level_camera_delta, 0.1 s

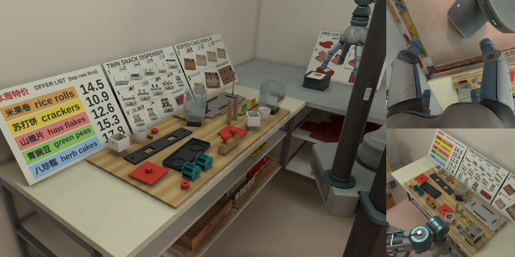R 612 336 1211, 0 100 0, -99 0 12, 160, tips 0 -93 158, 93 0 158, 0 93 158, -93 0 158. Base. Camera 607, 1 45 89, 100 -2 0

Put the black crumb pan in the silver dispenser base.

R500499499500500500500 B501500506
